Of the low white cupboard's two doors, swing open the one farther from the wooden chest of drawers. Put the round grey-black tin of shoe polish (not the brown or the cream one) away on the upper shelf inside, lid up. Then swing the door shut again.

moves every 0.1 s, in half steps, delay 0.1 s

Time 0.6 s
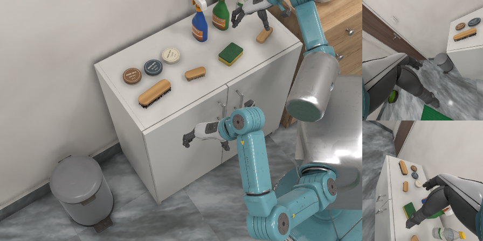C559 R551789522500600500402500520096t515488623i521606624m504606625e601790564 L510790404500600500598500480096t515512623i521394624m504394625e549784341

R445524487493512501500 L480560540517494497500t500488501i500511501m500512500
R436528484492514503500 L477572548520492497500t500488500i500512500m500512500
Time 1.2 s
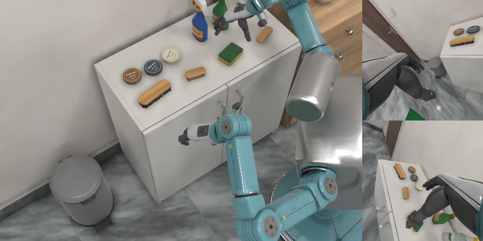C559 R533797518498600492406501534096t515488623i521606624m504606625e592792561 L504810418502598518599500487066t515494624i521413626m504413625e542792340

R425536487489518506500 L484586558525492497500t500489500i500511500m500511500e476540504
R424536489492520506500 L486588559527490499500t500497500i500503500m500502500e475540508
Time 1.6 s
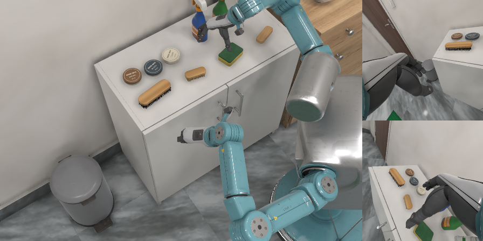C559 R517805515493599486411501546096t515488623i521606624m504606625e584794558 L500829431502593536600500495040t515481625i521426626m504425625e537801342

R425534496490520507500e463516483 L496590558528490500500t500493499i500507499m500504499
R425536496490520507500 L500588559528490500500t499505501i500497501m500500501
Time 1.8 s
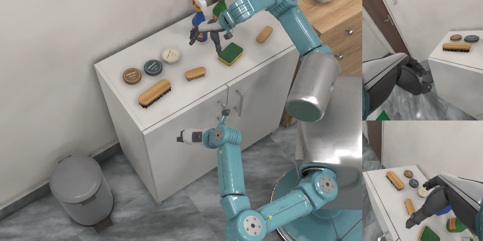C559 R509808514490598483415500553096t515488623i521606624m504606625e581794556 L499838438501590544600500498029t516473623i521431625m504428625e534805343

R426536500490522510500 L507590558528488500500
R425538507490524510500 L513590558530488501500
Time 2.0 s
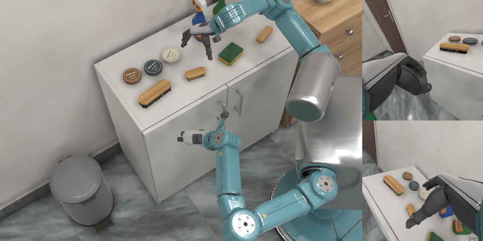C559 R501812514487597480419501559096t515488623i521606624m504606625e577796554 L499847444499585553600500502030t515474624i521431625m504428625e531811346

R425538513490524510500 L523588557531488503500t500502500
R428536518489524511500 L534586557530488504500e479590541
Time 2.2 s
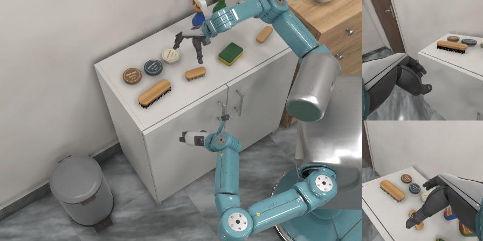C559 R493816514481596478424501566096t515488623i521606624m504606625e573798552 L500857451497579562600499506034t515477624i521429626m504428626e528819349

R435536531490526513500 L547582552531488506500m500500499e486596545
R441536542490528513500 L558576549531488506500e497608548
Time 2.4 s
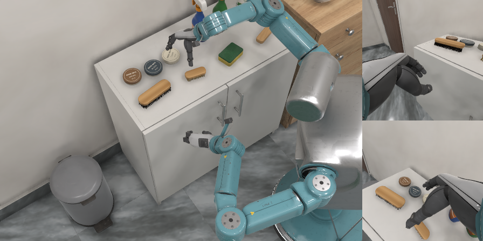C559 R485820516476594476430501572096t515488623i521606624m504606625e570800550 L504866457493572569599500510035t515478624i521428626m504428626e526828354

R446534548492528514500 L569570547531488506500e514634548
R451536552492528514500 L578564544531488506500e540656548
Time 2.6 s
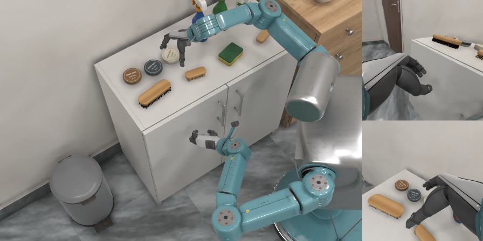C559 R478824520470592475438501579096t515488623i521606624m504606625e568803549 L510874462489563577599500514035t515478624i521428626m504428625e525839359

R452542554493526513500 L578562544531488506500e566664547
R453546547493524513500 L575562547530488507500e589656547
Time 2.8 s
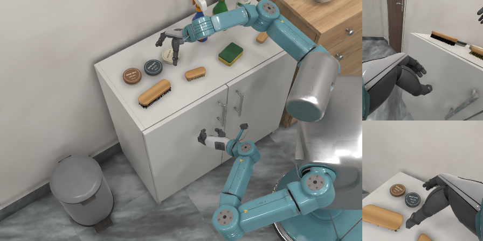C559 R473827526463590476446500584096t515488623i521606624m504606625e567805549 L518880467484554583598500519035t515478624i521428626m504428625e529855364

R460550537496518510500 L568562551527488507500e603640547
R467552524497514508500 L558558555523490506500e606614547
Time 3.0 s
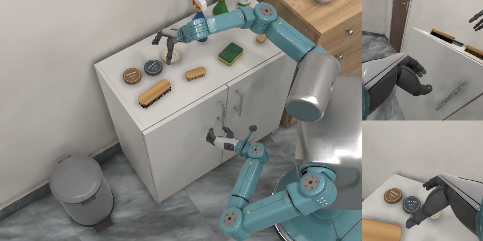C559 R467832531457587477454501589096t515488623i521606624m504606625e565808548 L526886473480545587597500523035t515478624i521428626m504428625e538872369

R477544511 L533546558516494504500e582574548
R486532503500504503500 L508534559508498503500e557544545
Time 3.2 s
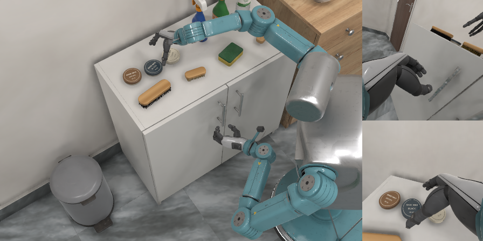C559 R464837534453586478459500591096t515488623i521606624m504606625e564811548 L532892478475537590596499527035t515478624i521428626m504428625e549884374

R493520501 L493526552
L489520545501500501500t500498500i500504499m500502500
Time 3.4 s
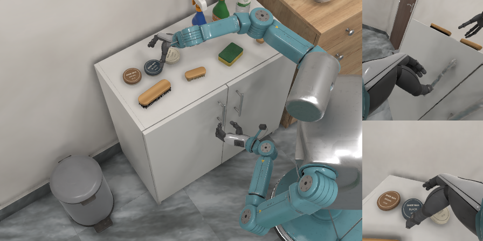C559 R462841534452585479460500592096t515488623i521606624m504606625e563813547 L533896485474533591596500528035t515478624i521428626m504428625e555889379

L489514540t500496500i500506499m500504500
L490512535t500496500i500505500
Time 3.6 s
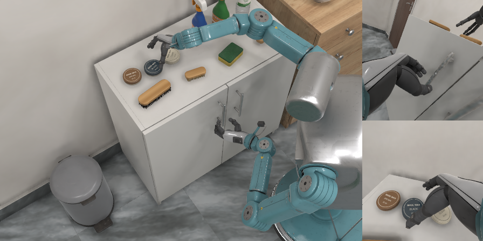C559 R462842534452585479460500592096t515488623i521606624m504606625e563813547 L531899491474533591596500528033t515477624i521430625m504429625e557890385

L492510528t500496500i500503500m500504500
L492508523t500497500i500504500m500504500
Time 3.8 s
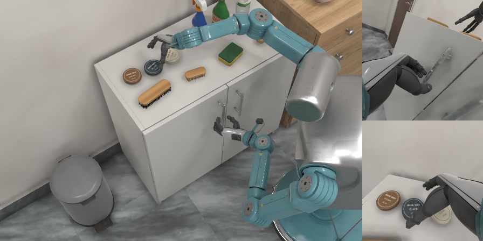C559 R462842534452585479460500592096t515488623i521606624m504606625e563813547 L531900494474533591596500528028t515475624i521433625m504431625e557890387

L496504513t500497500i500504500m500504500
L499502504t500496500i500504500m500504500
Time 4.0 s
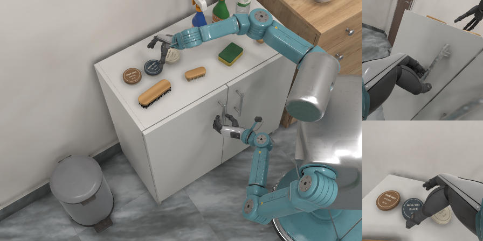C559 R462842534452585479460500592096t515488623i521606624m504606625e563813547 L530900496474533591596500528024t515473624i521435625m504433625e558890389

Lt500496500i500504500m500504500
L500500500t500496500i500504500m500504500
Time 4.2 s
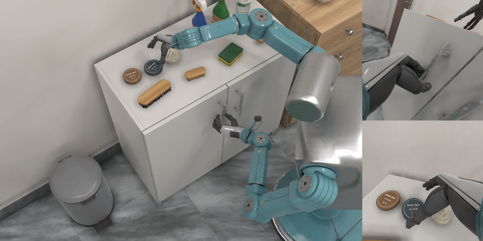C559 R462842534452585479460500592096t515488623i521606624m504606625e563813547 L530901497474533591596500528020t515471624i521437625m504435625e558890389

Lt500496500i500504500m500504500
Lt500496500i500504500m500504500
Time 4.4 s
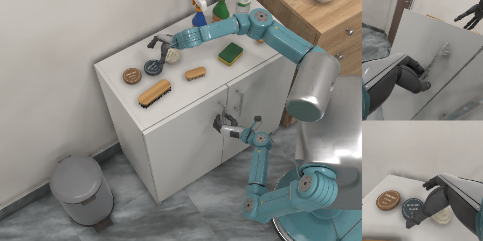C559 R462842534452585479460500592096t515488623i521606624m504606625e563813547 L530901497474533591596500528015t515469624i521440625m504438625e558890389

Lt500496500i500505500m500504500
Lt500496500i500505500m500504500
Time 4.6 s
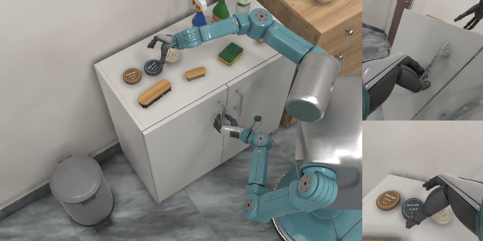C559 R462842534452585479460500592096t515488623i521606624m504606625e563813547 L530901497474533591596500528010t515467624i521442625m504440625e558890389

Lt500496500i500505500m500504500
Lt500496500i500505500m500504500
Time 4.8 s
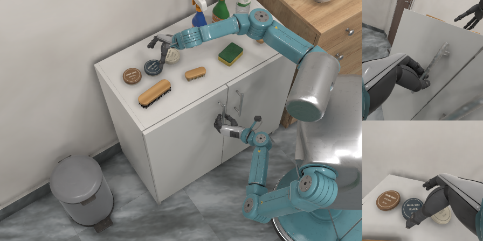C559 R462842534452585479460500592096t515488623i521606624m504606625e563813547 L530901497474533591596500528005t516464624i521445625m504443625e558890389

R500502500t500502501i500498501m500497500 Lt500496500m500505500
R496520496t500503501m500499500 Lt499496500i500501500m500504500
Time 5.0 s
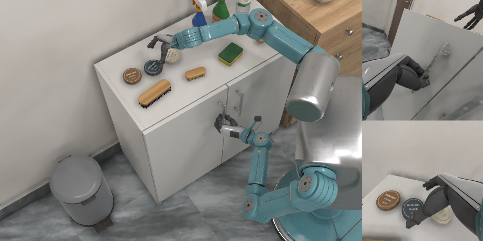C559 R462842535452585479460500592096t515488623i521606624m504606625e563813547 L530901497474533591596500528001t516462624i521447626m504445625e558890389

R493540493t500507502i500496501m500498500 L501500499t500499500i500503499m500499500
R490548493t500502501i500498501 L504500493500502500500t502484493i499514494m500504497
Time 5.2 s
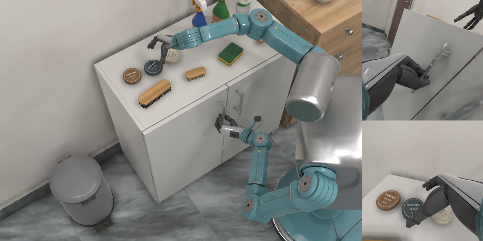C559 R461843534452585479460500592096t515490624i521604625m504605625e562814547 L530901497474533591596500528000t515461625i521447626m504448625e558890389

R490542493500498500500t500499500m500498500 L508500483500504500500t504468483i497524488m500509494e492496480
R490536493t500498499i500501500 L516500470500508500500t506460474i496530482m501514492
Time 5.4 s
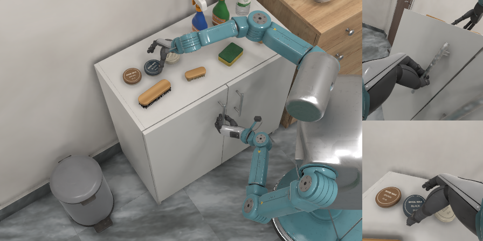C559 R460849534452585479460500592095t515493625i521602625m504604625e562816547 L530901496474533591596500527000t516460624i522448626m504447625e557890389

R493530496t500502500i500497500m500497500 L517500458499512499500t506462476
R494526494t500508500i500491500m500492500 L521500442497514500500i496529483e508504426
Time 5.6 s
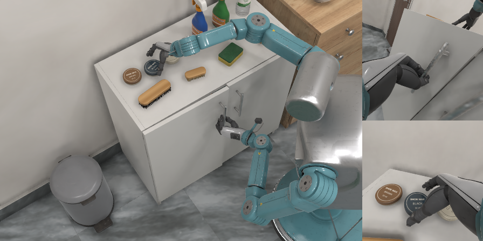C559 R459853533452585479460500591096t515491624i521603625m504603625e561818546 L531901494477533592597500525000t515457623i522450625m503449624e556890386

R496520496t500513500i500488500m500488500 L524500431497516500500e513502411
R497512497t500512500i500489500m500488500 L524500419497520500500i496529483e501488397
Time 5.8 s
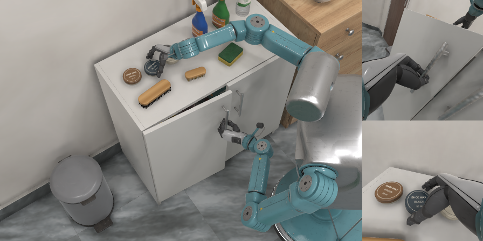C559 R459855532452585479460500591090t515495624i521598626m504600625e560819546 L534901489482533593598500520000t514457623i521451625m502450624e557890379

Rt500512500i500489500m500488500 L521500411497524500500e490468385
Rt500502500i500499500m500499500 L517500404496526501500e489452378
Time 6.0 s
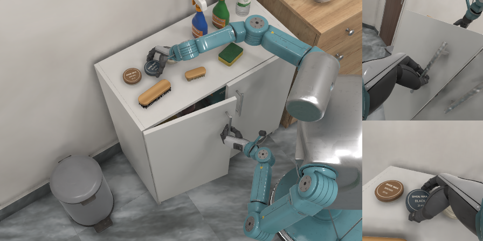C559 R458857532452585479460500591074t515503624i521591626m504593625e560820545 L537901481488534593599500513000t514456622i521450625m502450623e557889369

R500500500t500507500i500499500 L514500398494526500500e493438377
Rt500512501i500497501m500499500 L510500397494526500500e510432377
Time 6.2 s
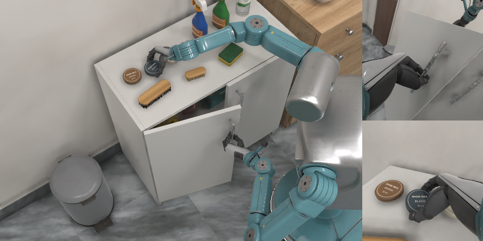C559 R458857532452585479460500591073t515502624i521589625m504591625e560820545 L539901471497535594600500503000t514456622i521451625m502451623e556885356

Rt500513501i500494501m500497500 L504500397494528500500i496530482m503511494e523426381
Rm500496500 L497500398493528501500e533420391
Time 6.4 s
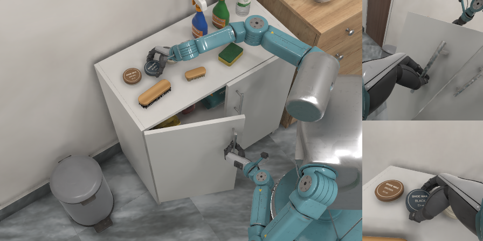C559 R458857532452585479460500591073t515504624i521591626m504593625e560820545 L541901461506537593600500494000t514456622i522450625m502451623e557878343

R500498500i499492500m500494500 L491500398492526503500e540420404
R501484499 L484498400492526503500t508465478i496531481e542422418
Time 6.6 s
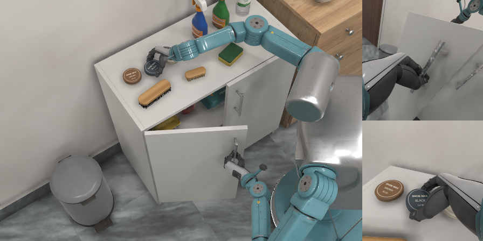C559 R458857532452585479460500591072t515505625i521591626m504593625e560820545 L541901450515539591599499484000t514455622i521451625m504453623e560870332

R504464496t501511500 L477498401492526503500e538424434
R514442486 L473498402492526503500e531428449
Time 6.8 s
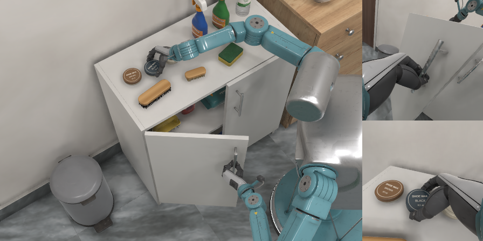C559 R458856532452585479460500591072t515504625i521590626m504592625e560820545 L540901439523542588597500475000t514455622i521451625m504453623e564861323

R525432475 L467498405490524504500e524434462
R540440460 L462496408490524504500e513440473
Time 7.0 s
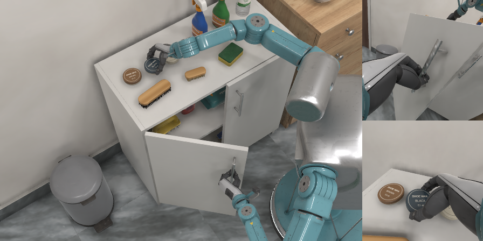C559 R460848530452585479460500591072t515504625i521590626m504592626e561815546 L536901426533546583593499464000t514455622i521451625m504453623e569850315

R548452452 L456496411492524506500
R545470455 L450496414490524507500
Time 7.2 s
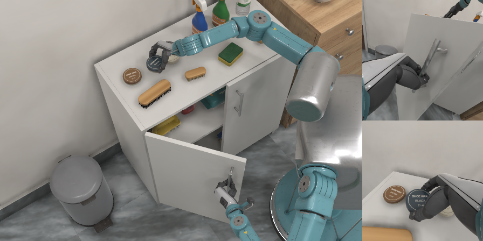C559 R463844527452585479460500592072t515504625i521590626m504592626e562814546 L533901419537548579591499458000t514455622i521451625m504453623e569847314

R535482465 L448496419490522507500
R520492480 L449496429490520507500
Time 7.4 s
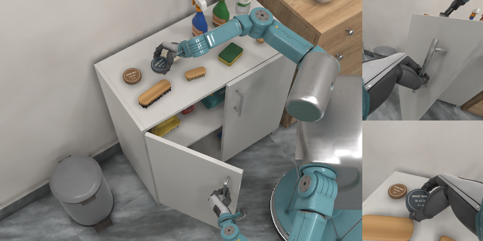C559 R468840522452585479460500591072t515504625i521590626m504592626e563812547 L528901409543552574587500450000t514455622i521451625m504453623e569844313

L453496439490518507500
R501500499 L460496452492516506500t509466479
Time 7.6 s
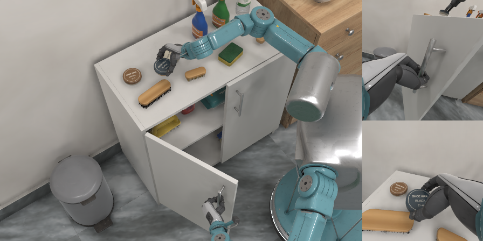C559 R471839520452585479460500592072t515504625i521590626m504592626e564811548 L523901401547555569583500444000t514454622i521452625m504453623e568842313

L465496462493512504500
L472498472496510504500
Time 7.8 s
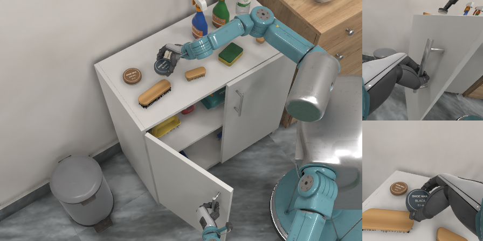C559 R471839519452585479460500591072t515504625i521590626m504592626e564811548 L518901396550558564579500439000t514454622i521452625m504453623e566843314

L479498479496506504500i496531481
L489498489497504503500
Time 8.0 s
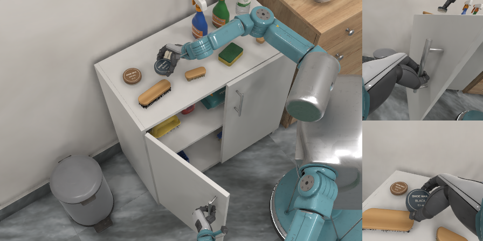C559 R471839519452585479460500591072t515504625i521590626m504592626e564811548 L515901392552560562577499436000t514454622i521452625m504453623e565844315

hold
Li496532480
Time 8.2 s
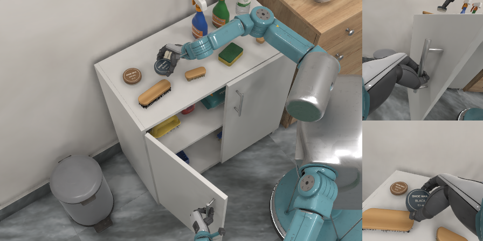C559 R471839519452585479460500591072t515504625i521590626m504592626e564811548 L514901391552561560576499435000t514454622i521451625m504453623e564844316

Lt510466479
R503498497
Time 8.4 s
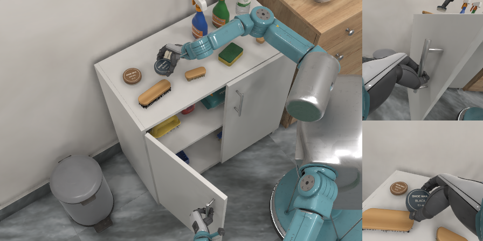C559 R471839519452585479460500591072t515504625i521590626m504592626e564811548 L514901391552561560576499435000t514454622i521451625m504453623e564844316

R517500480
R535502462500498500500
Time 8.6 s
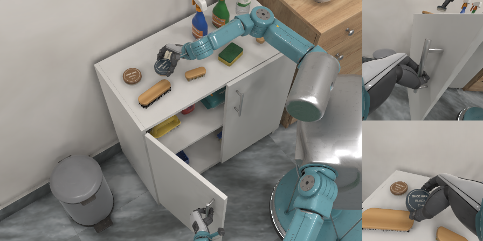C559 R471839519452585479460500591072t515504625i521590626m504592626e564811548 L514901391552561560576499435000t514454622i521452625m504453623e564844316

R552504445501496499500
R564506431501496499500
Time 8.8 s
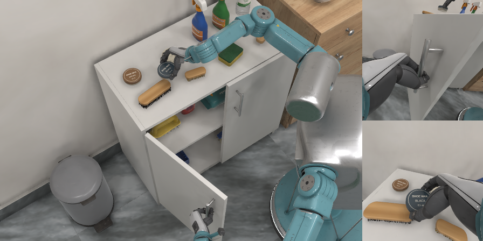C559 R476840514452585479459500591072t515504625i521590626m504592626e564811548 L514901391552561560576499435000t514454622i521451625m504453623e564844316

R571506421500496497500
R575508419e492488486
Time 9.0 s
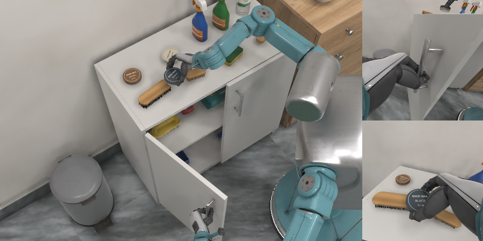C559 R483840506453586478458500591072t515504625i521590626m504592626e564810548 L514901391552561560576499435000t514454622i521451625m504453623e564844316

R576508418500498497500e486484477 Li496532479
R575510417501498496500e480480466
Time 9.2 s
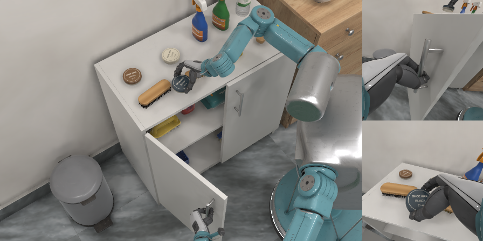C559 R491841498454586478457500590072t515504625i521590626m504592626e563809547 L514901391552561560576499434000t514454622i521451625m504453623e564844316

R575510414501500496500e479462453
R572512414501504493500e480442438 Lt511466479i496531480
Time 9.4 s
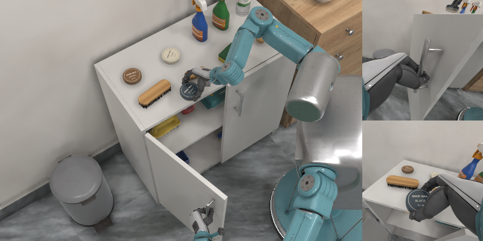C559 R498842489455586478456500590072t515504625i521590626m504592626e561807544 L514901391552561560576499434000t514454622i521452625m504453623e564844316

R564518419504510490500e482426419
R551526429506518486500e484428402
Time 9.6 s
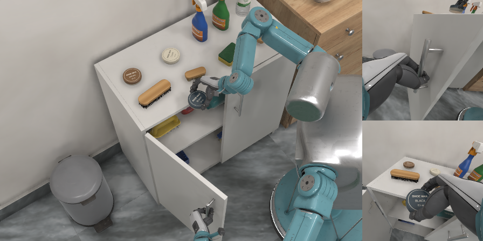C559 R506844480456587480458500591072t515504625i521590626m504592626e559801537 L514901391552561560576499435000t514454622i521452625m504453623e564844316

R525550446506526483500e480456401
R500574463503530486500e469502412
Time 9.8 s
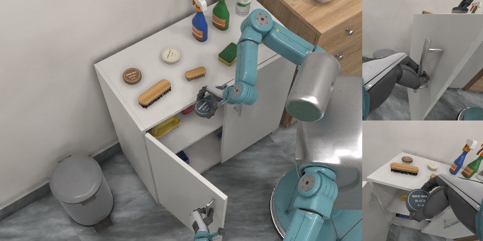C559 R510847473459590485465500594072t515504625i521590626m504592626e557794527 L514901391552561560576499435000t514454622i521452625m504453623e564844316

R482598476503528489500e462542431 Li496532479
R477602480501522493500
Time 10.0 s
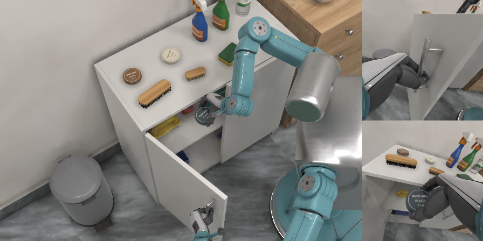C559 R510857470462592490476500597072t515504625i521590626m504592626e554793518 L514901391552561560576499434000t514454622i521452625m504453623e564844316

R476604482500518497500
R475608483500516500500e469586458 Lt512466479
